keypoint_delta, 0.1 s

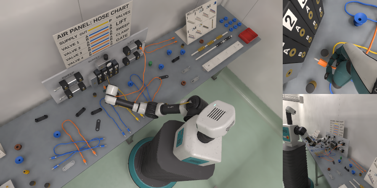R -122 1391 676, -63 77 10, 68 49 55, 0, tips 17 34 107, 19 51 108, 7 45 62, -10 43 55, -22 42 51. Base. Camera 2301, 10 90 43, 99 -11 0

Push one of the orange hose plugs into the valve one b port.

R496502506499499499499499499t502515492i503485489m500500501r500500500l500500500 B500500500
